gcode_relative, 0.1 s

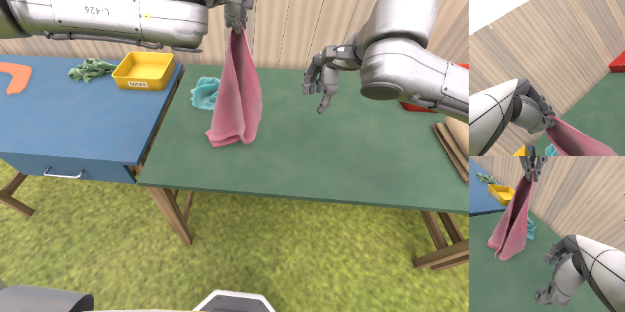R 589 -142 298, -1 4 -100, 98 22 -1, 59, tips 12 13 134, 25 88 135, 7 88 135, -11 89 132. L 699 52 413, 42 -11 -90, -87 22 -44, 0, tips 17 -41 135, 25 -54 136, 9 -55 137, -11 -51 132. Base. Head 6 52. Camera 131 7 630, 62 6 -79, 10 -100 0

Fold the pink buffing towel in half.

T1 G91 G1 X5.9 Y-4.0 Z-2.9 A1.7 B0.5 C0.8 S58.9
T2 G91 G1 X0.1 Y-1.4 Z0.4 A0.1 B0.0 C-1.7 S0.0
